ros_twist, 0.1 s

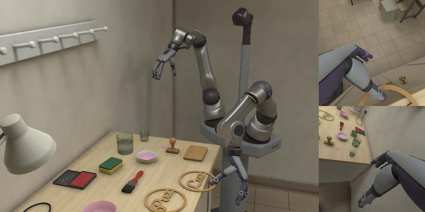R 395 -212 286, 0 0 -100, 100 0 0, 106, tips 16 -12 136, 28 115 137, 5 116 138, -18 116 134. L 649 478 -24, 60 -20 -77, 45 -72 53, 106, tips 16 12 136, 28 -115 137, 5 -116 138, -18 -116 134. Camera 1548 1228 732, -57 -75 -32, -79 61 -1

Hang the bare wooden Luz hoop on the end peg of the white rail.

right_twist: {linear: {x: 0.000, y: 0.000, z: 0.000}, angular: {x: 0.00, y: 0.00, z: 0.00}}
right_gripper: {position: 0.106}
right_thumb: {thumb_x: 0.000, thumb_y: 0.000, thumb_z: 0.000}
right_index: {index_x: 0.000, index_y: 0.000, index_z: 0.000}
right_middle: {middle_x: 0.000, middle_y: 0.000, middle_z: 0.000}
right_ring: {ring_x: 0.000, ring_y: 0.000, ring_z: 0.000}
left_twist: {linear: {x: 0.003, y: -0.004, z: 0.045}, angular: {x: -0.04, y: -0.03, z: 0.00}}
left_gripper: {position: 0.106}
left_thumb: {thumb_x: 0.000, thumb_y: -0.016, thumb_z: 0.003}
left_index: {index_x: 0.000, index_y: 0.015, index_z: 0.005}
left_middle: {middle_x: 0.000, middle_y: 0.015, middle_z: 0.000}
left_ring: {ring_x: 0.000, ring_y: 0.015, ring_z: 0.000}
